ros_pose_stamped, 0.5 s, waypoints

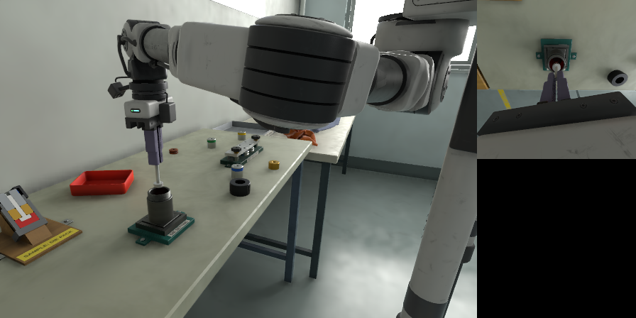R 591 320 165, 0 -1 -100, 57 -82 0, 5. Base. Camera 74 587 356, 68 -66 -33, -70 -72 1
pose: {position: {x: 0.5908, y: 0.3197, z: 0.1646}, orientation: {x: 0.954, y: 0.301, z: -0.001, w: 0.003}}
gripper: {position: 0.0053}
base: {forward: 0.0000, left: 0.0000, turn_left: 0.000}

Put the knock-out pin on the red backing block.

pose: {position: {x: 0.5905, y: 0.3200, z: 0.1289}, orientation: {x: 0.955, y: 0.297, z: -0.001, w: 0.004}}
gripper: {position: 0.0003}
base: {forward: -0.0001, left: 0.0002, turn_left: 0.000}
